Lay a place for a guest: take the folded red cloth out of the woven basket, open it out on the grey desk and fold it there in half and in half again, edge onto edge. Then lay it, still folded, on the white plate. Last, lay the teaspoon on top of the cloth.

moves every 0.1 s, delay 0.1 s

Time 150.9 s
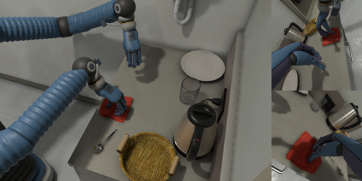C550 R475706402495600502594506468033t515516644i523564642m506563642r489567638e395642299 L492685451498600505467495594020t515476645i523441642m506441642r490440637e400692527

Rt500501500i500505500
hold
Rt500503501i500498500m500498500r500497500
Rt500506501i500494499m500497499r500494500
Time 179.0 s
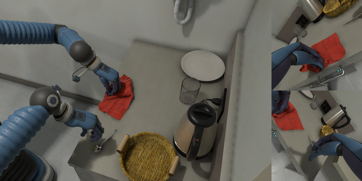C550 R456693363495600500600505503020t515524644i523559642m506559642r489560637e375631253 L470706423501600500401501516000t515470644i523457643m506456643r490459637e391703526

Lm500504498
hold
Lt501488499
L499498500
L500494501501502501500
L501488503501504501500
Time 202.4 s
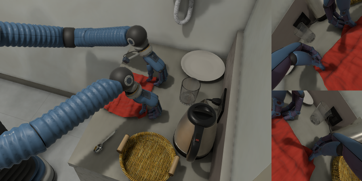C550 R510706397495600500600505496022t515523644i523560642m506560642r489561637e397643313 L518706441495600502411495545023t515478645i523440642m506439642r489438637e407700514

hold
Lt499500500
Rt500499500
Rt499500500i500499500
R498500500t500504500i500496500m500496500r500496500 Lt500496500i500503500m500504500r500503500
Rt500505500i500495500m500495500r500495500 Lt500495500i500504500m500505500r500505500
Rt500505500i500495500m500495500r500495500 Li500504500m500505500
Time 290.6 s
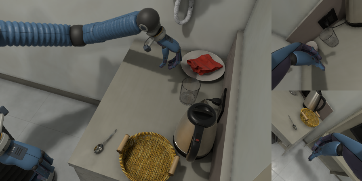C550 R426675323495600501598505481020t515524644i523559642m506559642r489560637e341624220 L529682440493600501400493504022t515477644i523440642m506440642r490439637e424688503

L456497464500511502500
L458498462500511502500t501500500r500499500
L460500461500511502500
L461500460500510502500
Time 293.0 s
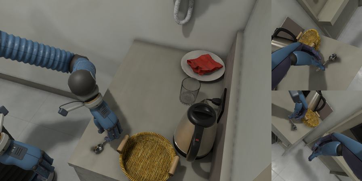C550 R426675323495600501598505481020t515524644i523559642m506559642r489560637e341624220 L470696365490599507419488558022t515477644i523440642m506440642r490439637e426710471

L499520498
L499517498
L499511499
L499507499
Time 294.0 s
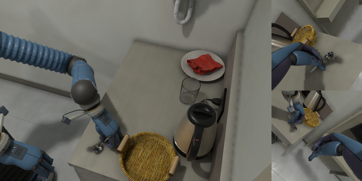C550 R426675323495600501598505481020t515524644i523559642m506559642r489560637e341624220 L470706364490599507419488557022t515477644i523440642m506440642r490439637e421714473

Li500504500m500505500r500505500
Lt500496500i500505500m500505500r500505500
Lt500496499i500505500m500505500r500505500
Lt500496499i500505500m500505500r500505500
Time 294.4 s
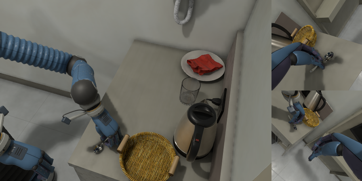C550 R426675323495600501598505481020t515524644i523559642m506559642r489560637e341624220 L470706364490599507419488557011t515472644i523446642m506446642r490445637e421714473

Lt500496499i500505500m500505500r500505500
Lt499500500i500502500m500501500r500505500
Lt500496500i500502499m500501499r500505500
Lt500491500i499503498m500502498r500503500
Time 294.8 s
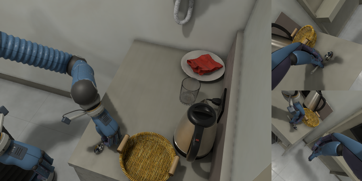C550 R426675323495600501598505481020t515524644i523559642m506559642r489560637e341624220 L470706364490599507419488557004t515469644i523450643m506450643r490452638e421714473

hold
Li499504498r500502499
Lt501492499
hold
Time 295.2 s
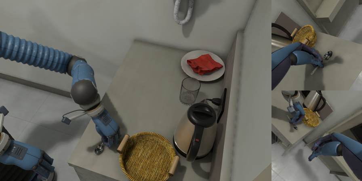C550 R426675323495600501598505481020t515524644i523559642m506559642r489560637e341624220 L470706364490599507419488557002t515467644i523450642m506450642r489454638e421714473

hold
L499496500
L499493500
L499487501
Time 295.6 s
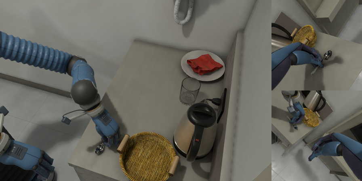C550 R426675323495600501598505481020t515524644i523559642m506559642r489560637e341624220 L470706364490599507419488557002t515467644i523450642m506450642r489454638e421714473

L498481502
L498477503
L498476503
L498479502
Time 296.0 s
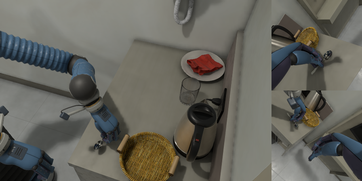C550 R426675323495600501598505481020t515524644i523559642m506559642r489560637e341624220 L470700365490599507419488557002t515467644i523450642m506449642r490456637e424711472

L498485501
L498491501
hold
hold
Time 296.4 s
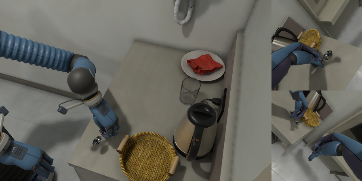C550 R426675323495600501598505481020t515524644i523559642m506559642r489560637e341624220 L470694366490599507419488557002t515467644i523450642m506449642r490456637e426709471

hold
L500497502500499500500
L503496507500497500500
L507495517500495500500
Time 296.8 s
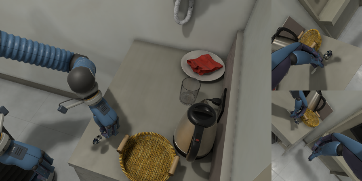C550 R426675323495600501598505481020t515524644i523559642m506559642r489560637e341624220 L470693366490599507418488556002t515467644i523450642m506449642r490456637e426709471

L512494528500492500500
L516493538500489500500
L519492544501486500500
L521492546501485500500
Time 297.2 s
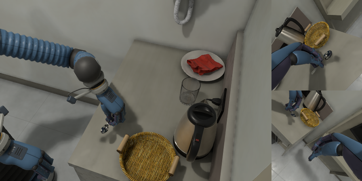C550 R426675323495600501598505481020t515524644i523559642m506559642r489560637e341624220 L476691380489599505411488545002t515467644i523450642m506449642r490456637e424707479

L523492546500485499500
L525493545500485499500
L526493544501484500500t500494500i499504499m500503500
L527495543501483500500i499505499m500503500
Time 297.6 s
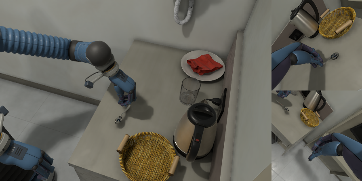C550 R426675323495600501598505481020t515524644i523559642m506559642r489560637e341624220 L487689399488599502404488524000t515463643i523452641m506451641r490456637e421704491

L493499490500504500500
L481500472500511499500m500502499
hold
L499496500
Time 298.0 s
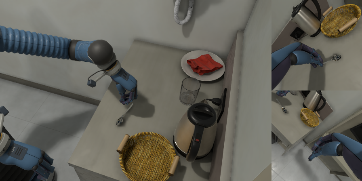C550 R426675323495600501598505481020t515524644i523559642m506559642r489560637e341624220 L487689399489599503403488523000t515463644i522453642m506453642r490456637e421703492

L498498500
L498499499r500499500
L499502498500503500500t501500500i500499499m500497500r500495500e500497504
L499505496500505500500t500509500i500492500m500491500r500490501e499494509
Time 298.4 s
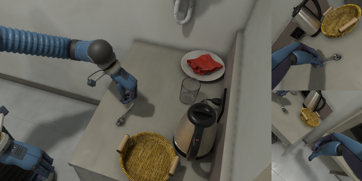C550 R426675323495600501598505481020t515524644i523559642m506559642r489560637e341624220 L487689399489599503404488524000t515463644i522453642m506453641r490455637e420703492

L500508496500507500500t500514500i501489500m500491500r500490500e498493511
L500510496500508500500i500490501m500491501r500489500e498494511
L500511495500509500500
L500511495499509500500
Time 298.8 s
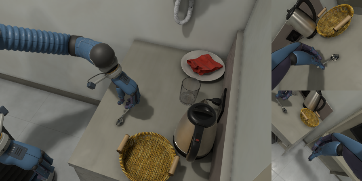C550 R426675323495600501598505481020t515524644i523559642m506559642r489560637e341624220 L487694398489599504407488534018t515475644i523441642m506442642r489441637e420700497

L500509496499508499500
L499510496500508499500
L499511497500506500500
L499513498500503500500
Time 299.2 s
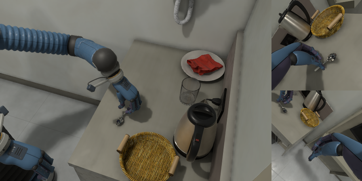C550 R426674323495600501598505481020t515524644i523559642m506559642r489560637e341624220 L487699396490599505412488546020t515475644i523440642m506440642r489439637e418701498

L499512498
L499510499
L499507500
L499505500
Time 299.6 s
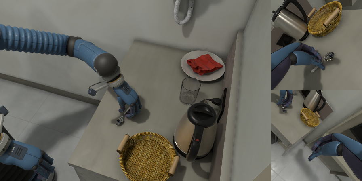C550 R426675323495600501598505481020t515524644i523559642m506559642r489560637e341624220 L488705396490599505412488547020t515475644i523440642m506440642r489439637e416703499

hold
hold
hold
Lt500498500i500503500m500502500r500502500
Lt500495500i500505500m500505500r500505500
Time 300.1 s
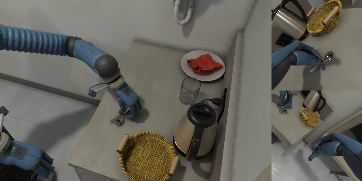C550 R426675323495600501598505481020t515524644i523559642m506559642r489560637e341624220 L488706396490599505412489547020t515475644i523440642m506440642r489439637e416704499

Li500506500m500505500
Lt500495500i500506500m500505500r500505500
Lt500496500i500506500m500505500r500505500
Li500506500m500505500r500505500
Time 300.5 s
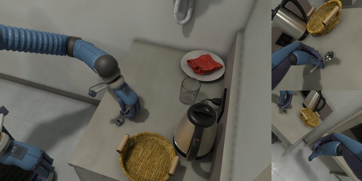C550 R426675323495600501598505481020t515524644i523559642m506559642r489560637e341624220 L488706396490599505412489547007t515469644i523448643m506447642r489446637e416704499

Lt500497499i500506499m500506499r500505500
Lt499500500i500501499m500501499r500505500
Lt500494500i500502498r500506500
Lt501491500i499503498m500500499r500504500
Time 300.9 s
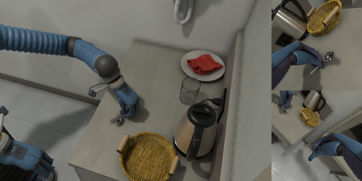C550 R426675323495600501598505481020t515524644i523559642m506559642r489560637e341624220 L488706396490599505412489547004t515470644i523451642m506450642r489452637e416704499

hold
Li499504498m500502499
hold
hold
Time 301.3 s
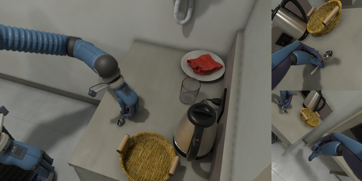C550 R426675323495600501598505481020t515524644i523559642m506559642r489560637e341624220 L488706396490599505412489547002t515468644i523451642m506450642r489455638e416704499

L499497500
L499493500
L499488501
L500482503
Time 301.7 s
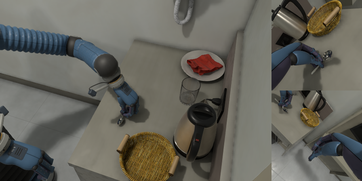C550 R426675323495600501598505481020t515524644i523559642m506559642r489560637e341624220 L488705396490599505412489547002t515468644i523451642m506450641r489455638e416703499

L500478504
L500481503
L500486502
hold
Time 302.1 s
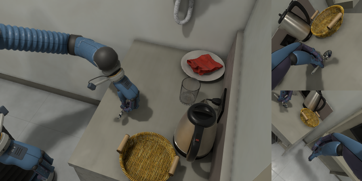C550 R426674323495600501598505481020t515524644i523559642m506559642r489560637e341624220 L488698397490599505412489547001t515467644i523452641m506451641r489455638e418700499

L499496500
hold
hold
L499498501
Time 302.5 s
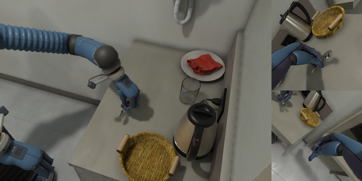C550 R426675323495600501598505481020t515524644i523559642m506559642r489560637e341624220 L488697398490599505412489547000t515466644i523452641m506450641r489455637e419700499

L501498505500498500500
L505497511500494500500
L510497520500489500500
L514497528500486500500
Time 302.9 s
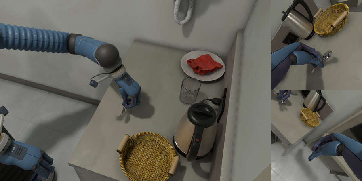C550 R426675323495600501598505481020t515524644i523559642m506559642r489560637e341624220 L490696401489599504410488541000t515466644i523452641m506450641r489455637e418699500

L517496533500484500500
L518496534500482500500
L519496533501482500500
L521495533501482500500
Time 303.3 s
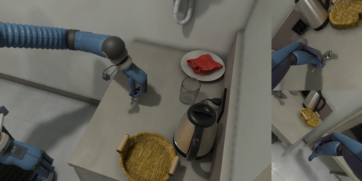C550 R426675323495600501598505481020t515524644i523559642m506559642r489560637e341624220 L498696415488599501402488518000t515466644i523452641m506450641r489455637e416697506

L521495531501482500500
L522496531500482500500
L524496530500483500500
L525495529500483500500
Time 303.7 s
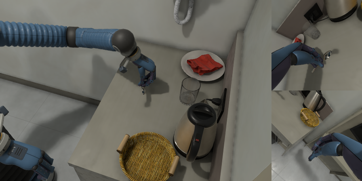C550 R426675323495600501598505481020t515524644i523559642m506559642r489560637e341624220 L507695429487599498401487492000t515466644i523452641m506450641r489455637e415695509

L526494529501482500500
L526495528501482500500
L527496527500482500500
L528495526500482500500
